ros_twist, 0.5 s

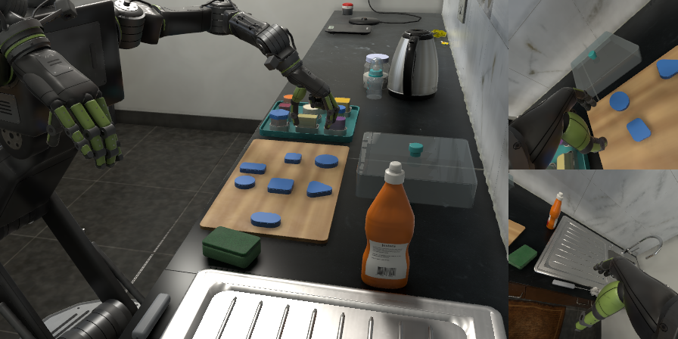R 451 -330 290, 0 0 -100, 100 0 0, 96, tips 15 -12 123, 21 106 124, 4 106 125, -13 107 122, -28 104 102. L 482 386 93, 0 0 -100, -96 -27 0, 64, tips 15 -7 124, 24 -86 125, 6 -86 125, -10 -40 66, -21 -39 60. Base. Camera 1033 -844 602, -46 78 -43, 87 50 -1

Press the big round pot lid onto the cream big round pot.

right_twist: {linear: {x: 0.001, y: -0.001, z: 0.000}, angular: {x: 0.00, y: 0.00, z: 0.00}}
right_gripper: {position: 0.096}
right_thumb: {thumb_x: 0.000, thumb_y: 0.000, thumb_z: 0.000}
right_index: {index_x: 0.000, index_y: 0.000, index_z: 0.000}
right_middle: {middle_x: 0.000, middle_y: 0.000, middle_z: 0.000}
right_ring: {ring_x: 0.000, ring_y: 0.000, ring_z: 0.000}
right_little: {little_x: 0.000, little_y: 0.000, little_z: 0.000}
left_twist: {linear: {x: 0.108, y: -0.081, z: -0.078}, angular: {x: 0.00, y: 0.01, z: 0.00}}
left_gripper: {position: 0.064}
left_thumb: {thumb_x: 0.000, thumb_y: 0.000, thumb_z: 0.000}
left_index: {index_x: 0.000, index_y: 0.000, index_z: 0.000}
left_middle: {middle_x: 0.000, middle_y: 0.000, middle_z: 0.000}
left_ring: {ring_x: 0.000, ring_y: 0.000, ring_z: 0.000}
left_little: {little_x: 0.000, little_y: 0.000, little_z: 0.000}
cmd_vel: {linear: {x: 0.000, y: 0.000}, angular: {z: 0.000}}
